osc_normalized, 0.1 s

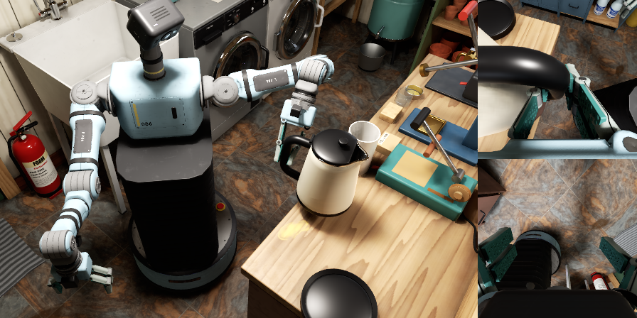R 553 -212 804, 0 0 -100, 0 -100 0, 120. L 351 349 1047, 56 -35 -75, -47 -88 5, 22. Camera 1079 146 1864, -67 7 -74, 10 99 0

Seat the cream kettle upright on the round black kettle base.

[0.000, 0.000, 0.000, 0.000, 0.000, 0.000, -1.00, 0.000, -0.003, -0.004, 0.005, -0.004, 0.000, 1.00]
